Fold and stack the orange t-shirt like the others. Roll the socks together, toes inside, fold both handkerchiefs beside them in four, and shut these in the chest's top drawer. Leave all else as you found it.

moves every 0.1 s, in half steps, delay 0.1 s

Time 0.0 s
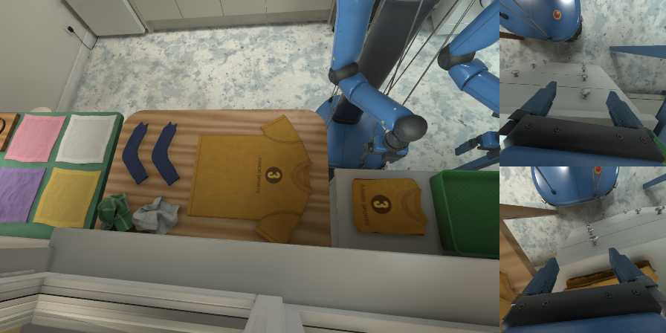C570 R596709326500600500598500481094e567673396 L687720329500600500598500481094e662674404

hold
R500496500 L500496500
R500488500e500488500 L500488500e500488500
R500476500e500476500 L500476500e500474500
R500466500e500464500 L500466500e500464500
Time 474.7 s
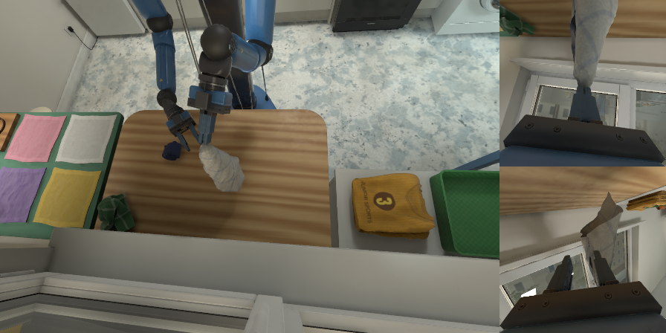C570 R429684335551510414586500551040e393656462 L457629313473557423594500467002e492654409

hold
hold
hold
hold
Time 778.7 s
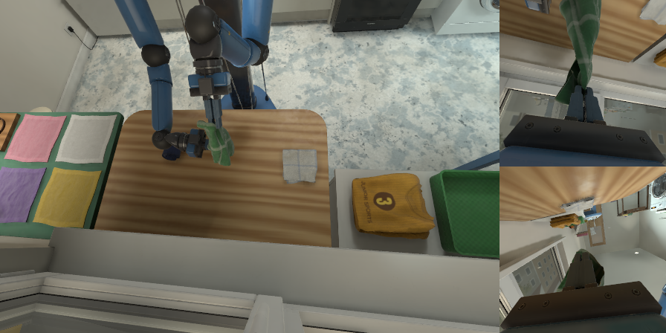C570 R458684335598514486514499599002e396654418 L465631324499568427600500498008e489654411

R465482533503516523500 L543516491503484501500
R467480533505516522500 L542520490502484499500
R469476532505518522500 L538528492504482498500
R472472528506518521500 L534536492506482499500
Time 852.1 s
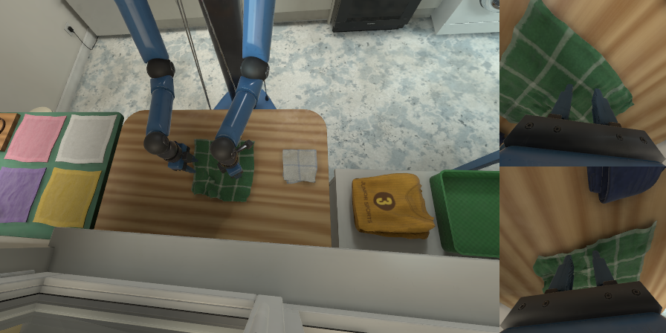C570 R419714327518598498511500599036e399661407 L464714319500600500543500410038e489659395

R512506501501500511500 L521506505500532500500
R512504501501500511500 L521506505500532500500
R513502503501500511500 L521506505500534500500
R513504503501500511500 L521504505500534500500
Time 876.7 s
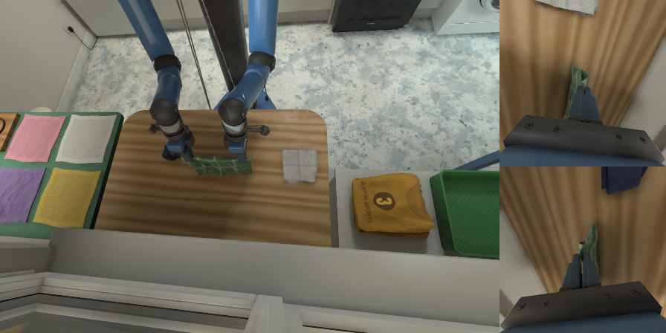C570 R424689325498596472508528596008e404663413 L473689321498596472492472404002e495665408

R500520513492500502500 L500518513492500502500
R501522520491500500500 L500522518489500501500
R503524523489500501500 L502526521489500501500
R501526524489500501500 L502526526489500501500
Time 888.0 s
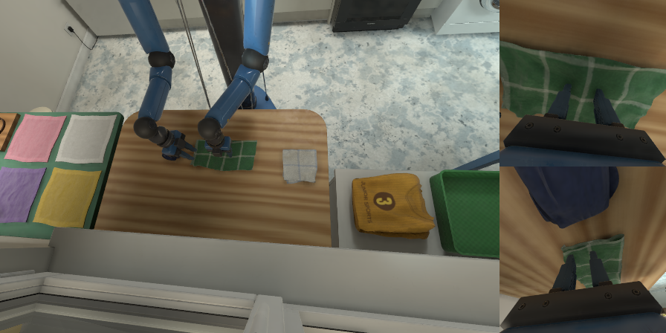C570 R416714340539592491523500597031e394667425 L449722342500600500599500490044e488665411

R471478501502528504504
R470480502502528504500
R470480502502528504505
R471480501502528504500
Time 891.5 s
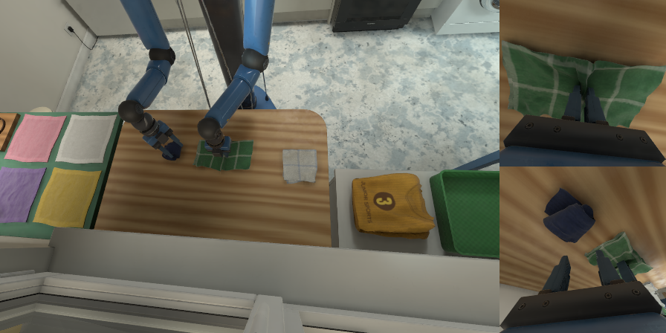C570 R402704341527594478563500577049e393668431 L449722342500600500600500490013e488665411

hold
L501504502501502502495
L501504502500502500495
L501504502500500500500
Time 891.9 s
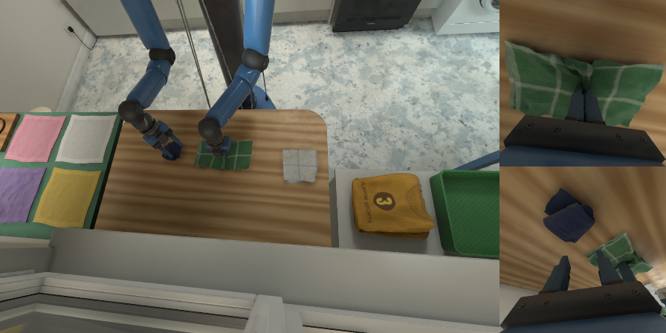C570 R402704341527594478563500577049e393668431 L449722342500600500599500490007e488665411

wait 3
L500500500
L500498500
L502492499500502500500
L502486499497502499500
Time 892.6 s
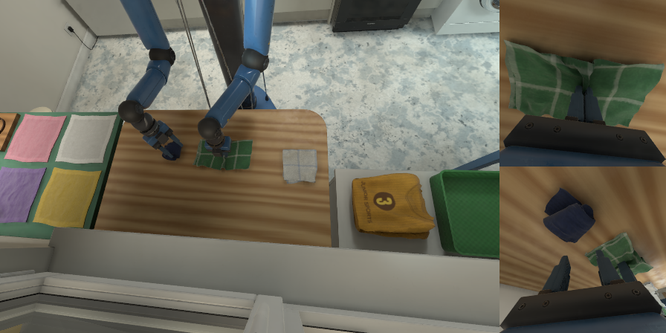C570 R402704341527594478563500577049e393668431 L449722342500600500600500490007e488665411

L501482497496502500500
L501480497496504502500
L503478496498504501500
L504478494497506499500
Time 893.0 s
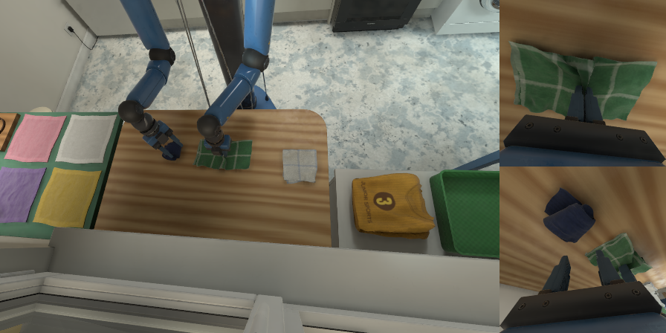C570 R402704341527594478563500577049e393668431 L449718341499600498599500488007e489665412

L503476492496508500500
L504476494496510500500
L504478495496508500500
L504482495498506501500
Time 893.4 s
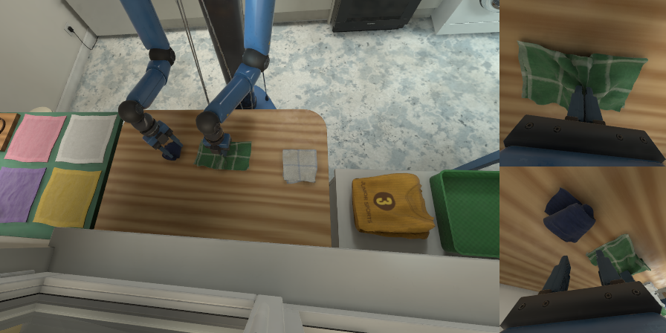C570 R402704341527594478563500577049e393668431 L450713340499600495598500482007e489665412

L502486495498506501500
L502490495
L502494499
hold
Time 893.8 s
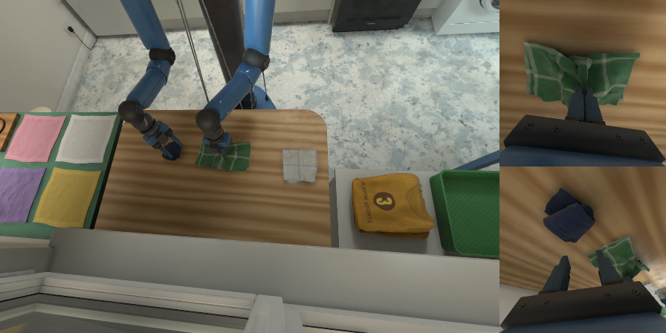C570 R402704341527594478563500577049e393668431 L450710339498600493598500478007e489665412

hold
L500500500
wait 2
L498504501
L497508504500498500500
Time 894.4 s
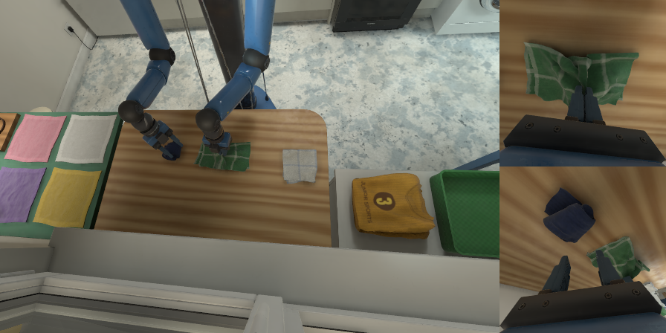C570 R402704341527594478563500577049e393668431 L451710339498600493598500478007e489665412

L499514507502496499500
L497518508504494498500
L497522508504490500500
L496524509504490500500
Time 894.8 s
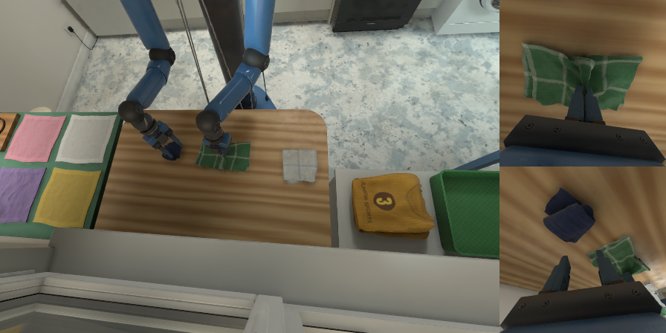C570 R402704341527594478563500577049e393668431 L450713340499600495598500482007e489665412

L497526511504492500500
L497524508504492500500
L498522505504494500500
L497518504504496500500
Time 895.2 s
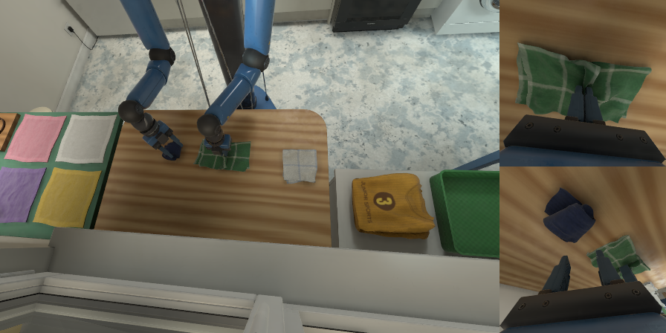C570 R402704341527594478563500577049e393668431 L449719342500600499599500489007e489665412

L499514503
L499512503
L498508501
L500506500
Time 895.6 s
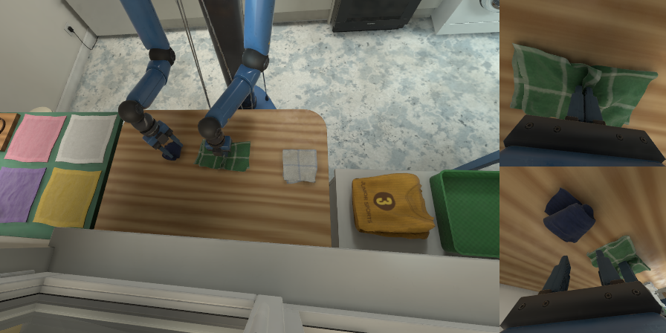C570 R402704341527594478563500577049e393668431 L449721342500600500599500490007e489665412

hold
hold
hold
R499500498 L501506502500500500507
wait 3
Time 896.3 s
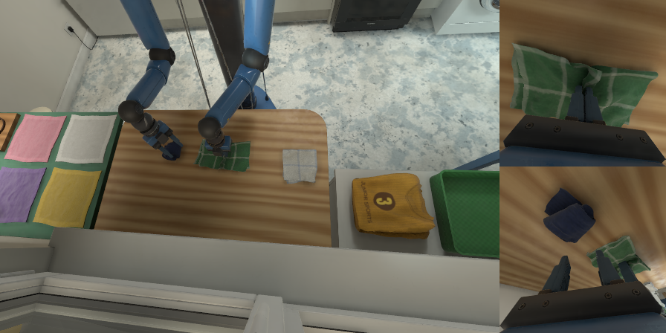C570 R402704341527594478563500577049e393668431 L449722342500600500600500490007e489665412

hold
hold
L501506502500500500509
hold
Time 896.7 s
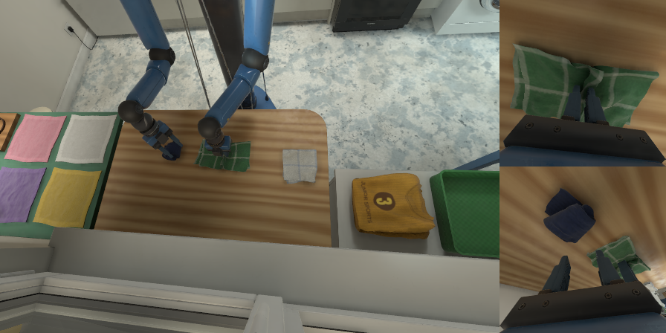C570 R402704341527594478563500577049e393668431 L449722342500600500600500490014e489665412

R500500500 L503506501500500500508
hold
L503506501502500499508
hold
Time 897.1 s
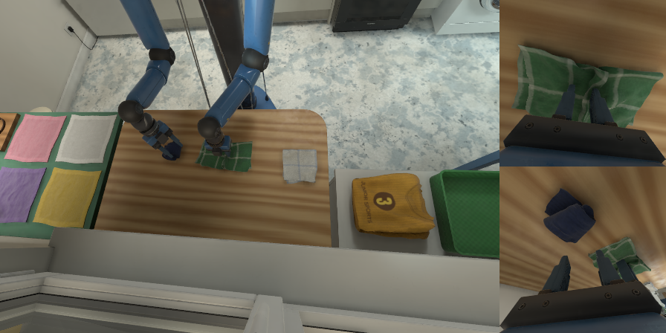C570 R402704341527594478563500577049e393668431 L449722342500600500600500490030e489665412

L503506501500500500508
hold
hold
hold
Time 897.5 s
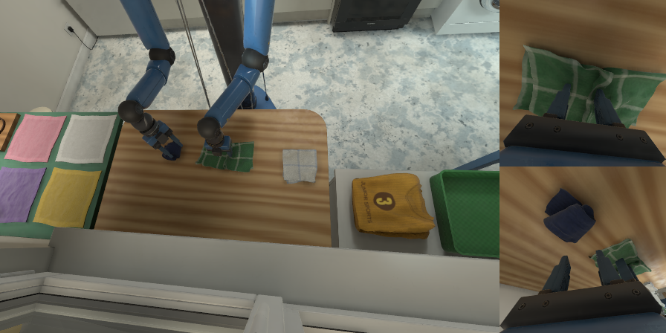C570 R402704341527594478563500577049e393668431 L449722342500600500600500490046e488665412

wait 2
R504502500 L503504501
R509502500500498500500 L503500501
R514506502500494500500 L503494501
R521508502500490500496 L503488501501500502497
R530510505500488500500 L504482500
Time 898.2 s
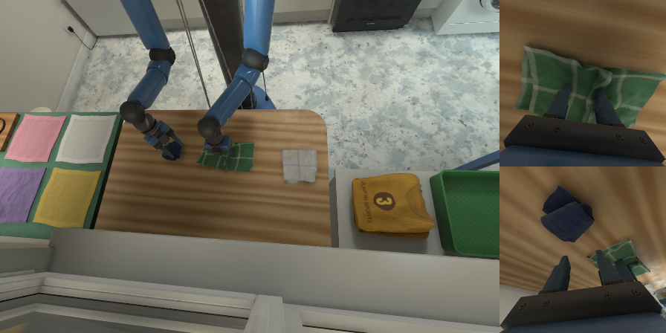C570 R403704341527594479562500579049e394668431 L449721342501600500600499490046e489665412

R536512504500486500495 L511480499500500500489
R546516506500482500500 L528482497
R552516505500480500500 L543486496500500500492
R555516506500480500500 L551488494
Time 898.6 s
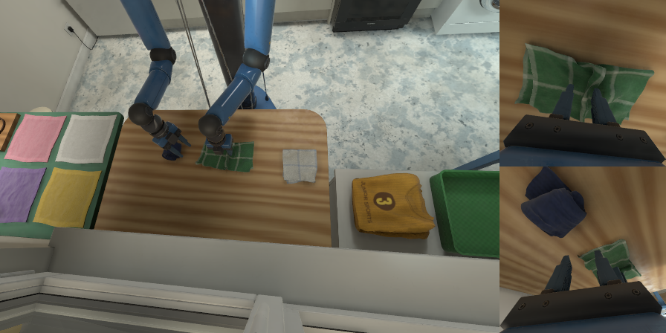C570 R411707342529594482553500585044e395668431 L452717342500600500600500490035e490665412

R555516506500478500497 L551488494500500500495
R552518505500480500500 L547494496
R547520503499482498500 L546502497500500500495
R544520502499484498500 L543508496
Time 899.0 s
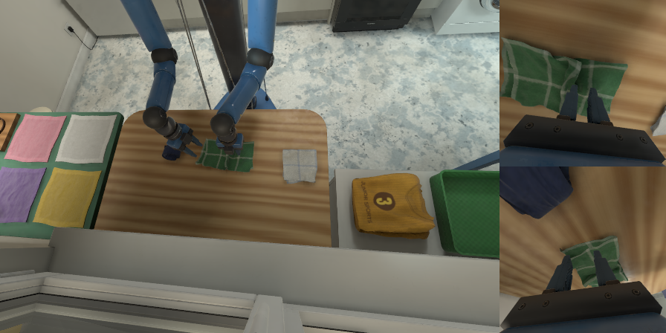C570 R423711343531594487539500592041e396668429 L463715341500600500600500490022e493666414

R541520501500484500500 L541512497
R537520501500486500500 L535514498
R530518501502490499500 L526516498
R516518501 L515518499
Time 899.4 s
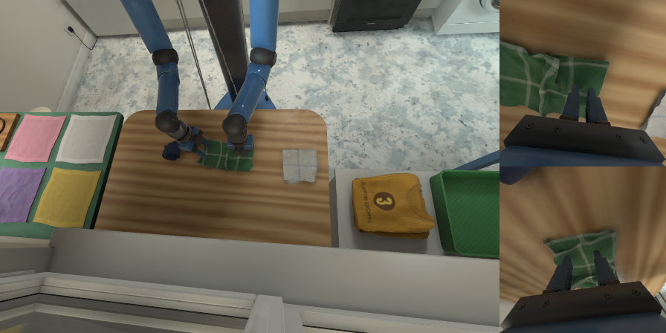C570 R432716343533594491527500596041e398668427 L472717340499600500600501490017e496667416

R504518500500498500500 L505518502499500498497
R498518501 L501516502
R496514500 L500512500500500500500
R489508501 L504508500
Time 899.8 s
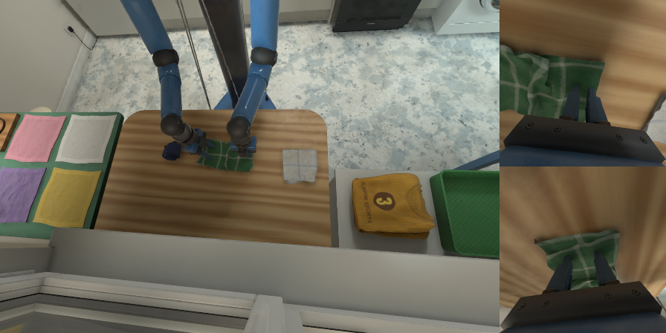C570 R434720343533594492525500597041e398667426 L474721340500600500600500490017e497667416

R486502503500500500497 L509504500
R485502501 L512504501
R485502501 L512504501
R483502502500500500509 L512504501
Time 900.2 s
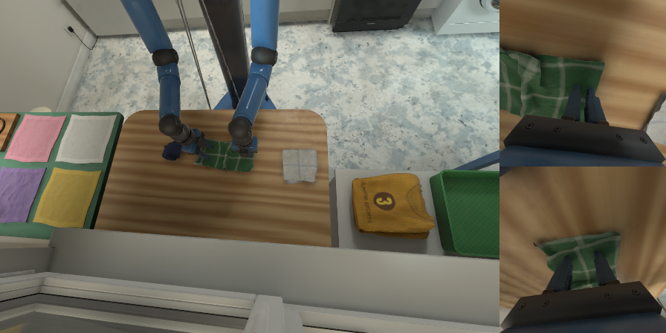C570 R432721343534594492525500597041e398668427 L475722340500600500600500490014e497667417

R483502502 L513504500
R485502501 L512504501
R485502501 L512504501
R485502501 L512504501
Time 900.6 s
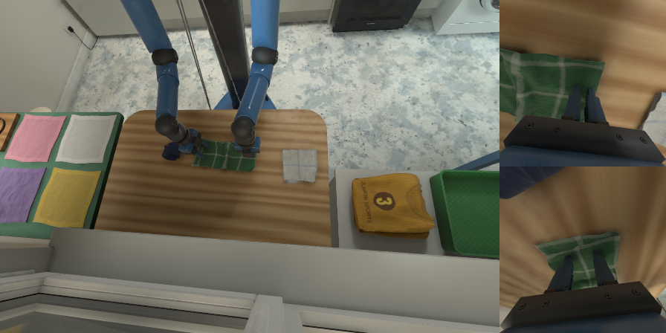C570 R428721344534594491525500597040e397668428 L478722340500600500600500490014e497667417

R487502500 L510504502
R491502500 L507504501
R494502501
L503504501
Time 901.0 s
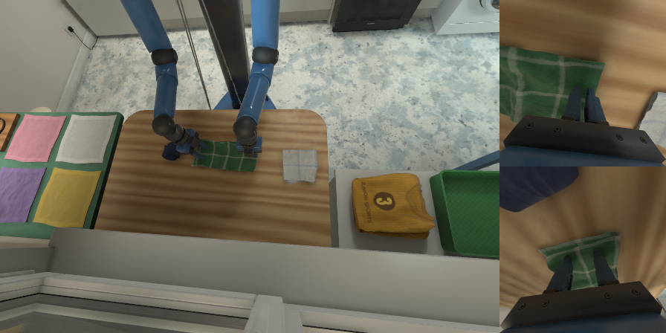C570 R426721344534594491525500597040e397668428 L479722340500600500600500490014e498667417

hold
hold
R497502499
R496502500
R493504499
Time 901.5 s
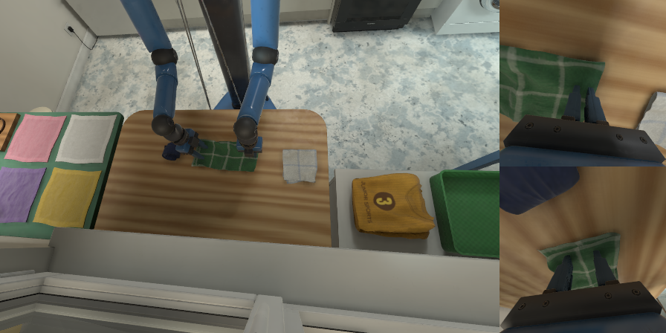C570 R426721344534594491525500597040e396668428 L479722340500600500600500490014e498667417

R491504500
R491502500
R494502501
hold
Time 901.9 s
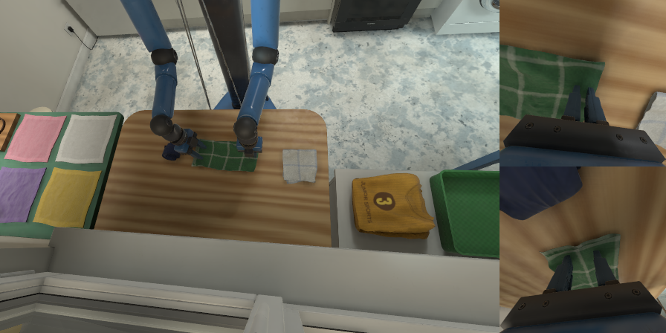C570 R424721344534594491525500597040e396668428 L479722340500600500600500490014e498667417

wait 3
R498500501 L501502502
R498496501 L501498502500502500503
R497490499 L498490501
R496482500500502500500 L496482500500502500511
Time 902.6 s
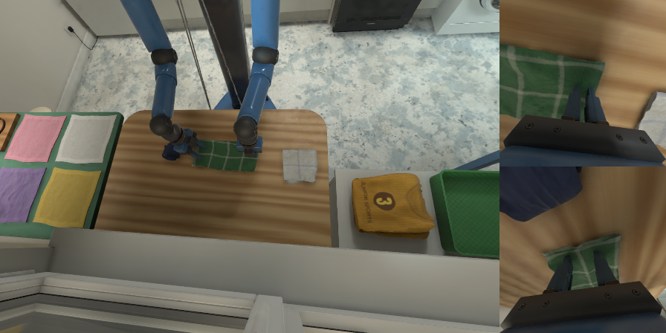C570 R424720344534594491525500597040e396668429 L480722340500600500599500490014e498667418

R490476498500506500500 L486478498
R482474496499512498503 L475478499500502500521
R470474490499520498500 L462482501
R461474489499526498500 L454488501500502500514
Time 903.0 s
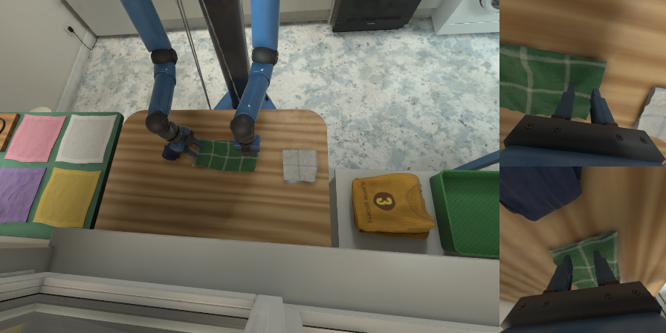C570 R422716344534594490530500596040e396668429 L477717340500600500599500488038e497667417

R458474488498530496500 L449490501
R458476488500528496506 L449490501500502500511
R464480487498522496500 L449496501
R470484486497516495500 L449502501500500500511
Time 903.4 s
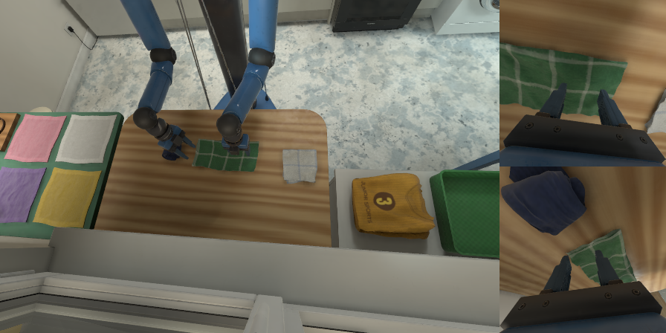C570 R413710341533593482549499587046e394668431 L466715340500600500599500487063e494666414

R476490488497508495500 L450508503
R477492487495504496504 L452510502501500502506
R481494489495504496500 L460514500
R485496492497502495500 L469516500
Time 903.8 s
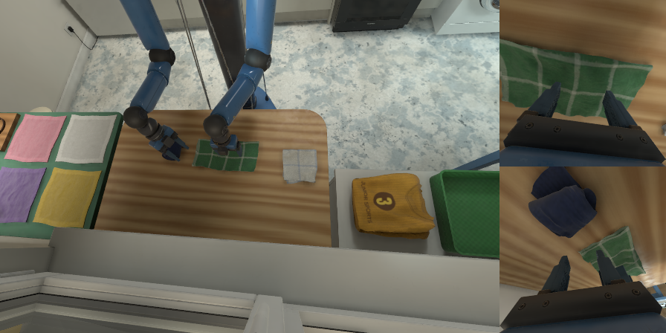C570 R407707338535591477556500583050e393668430 L455716341500600500599500487080e490665412

R491498496 L482516500
L494516501
L501516502
L500514500
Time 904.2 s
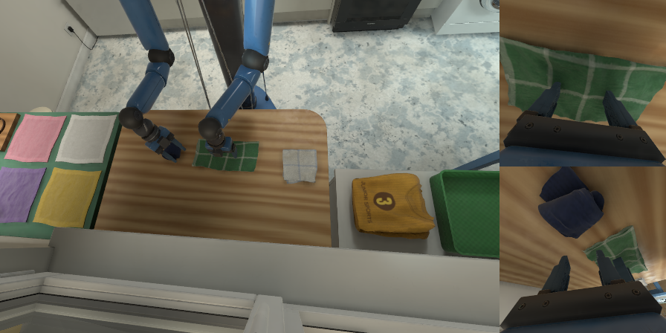C570 R404707337537590476556499583050e393668430 L450720341500600500599500487080e489665411

L500510500
hold
hold
L500506500500500500495
